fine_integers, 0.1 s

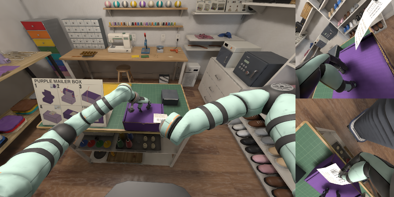R 389 -51 171, 91 14 -38, -40 7 -92, 0, tips 13 37 104, 14 47 105, 5 37 54. L 525 46 104, 5 -2 -100, -52 86 -4, 33, tips 15 -16 105, 18 -61 105, 3 -61 105. Base. Head 3 41. Camera 101 4 601, 72 4 -69, 5 -100 0
38881,-5099,17084,-14735,14447,-8297,0,1336,3730,10375,1408,4706,10464,533,3688,5446,52459,4628,10406,-8324,29867,-506,3263,1525,-1576,10466,1763,-6119,10527,343,-6077,10502,0,0,0,499,7120

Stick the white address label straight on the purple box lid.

39170,-4981,17209,-14581,14167,-8573,0,1307,4179,10165,1450,4334,10329,525,3684,5507,53694,4790,10144,-8311,29822,-556,3086,1199,-1789,10396,1766,-6134,10529,345,-6089,10506,16,-15,4,507,7122
